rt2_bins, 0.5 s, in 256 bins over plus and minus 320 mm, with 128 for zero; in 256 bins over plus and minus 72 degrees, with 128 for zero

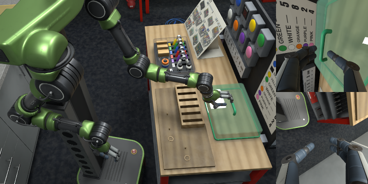R 171 -225 957, 35 -2 -94, 94 -4 35, 40, tips 0 -29 145, 12 28 146, -12 28 146. L 712 202 966, 81 22 -54, -52 -14 -84, 27, tips 0 23 145, 12 -22 146, -12 -22 146. Base. Camera 468 -673 2077, -18 60 -78, 98 21 -6

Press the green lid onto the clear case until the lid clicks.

0 128 128 128 128 128 128 175 128 128 128 128 128 128 128 128 128 132 130 124 128 127 128 200 128 128 128 128 128 128 128 128 128 128 128 128
